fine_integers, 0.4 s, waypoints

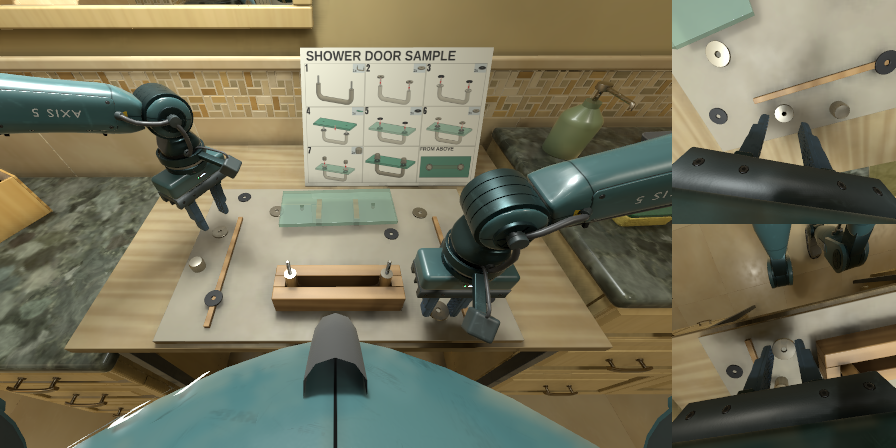R 294 -159 56, 0 0 -100, 0 100 0, 31. L 481 241 63, 0 0 -100, -87 50 0, 42. Base. Head 0 48. Camera 108 0 451, 67 0 -74, 0 -100 0
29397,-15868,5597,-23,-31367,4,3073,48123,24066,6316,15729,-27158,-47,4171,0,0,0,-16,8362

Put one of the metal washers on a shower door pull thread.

32605,-12048,13196,-19,-31346,35,2483,48143,24081,6320,15729,-27157,-44,4171,-19,1,1,-22,8359
